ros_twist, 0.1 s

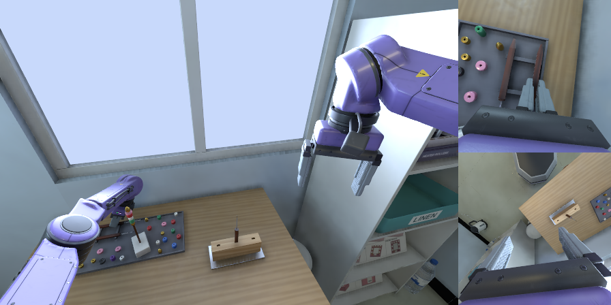R 478 -100 449, 0 0 -100, 0 100 0, 94. L 547 624 32, -23 44 -87, 89 46 0, 11. Base. Camera 138 22 698, 83 21 -51, 24 -97 0

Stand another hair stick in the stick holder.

right_twist: {linear: {x: 0.000, y: 0.000, z: 0.000}, angular: {x: 0.00, y: 0.00, z: 0.00}}
right_gripper: {position: 0.094}
left_twist: {linear: {x: 0.000, y: -0.001, z: 0.060}, angular: {x: 0.00, y: 0.00, z: 0.00}}
left_gripper: {position: 0.000}
cmd_vel: {linear: {x: 0.000, y: 0.000}, angular: {z: 0.00}}
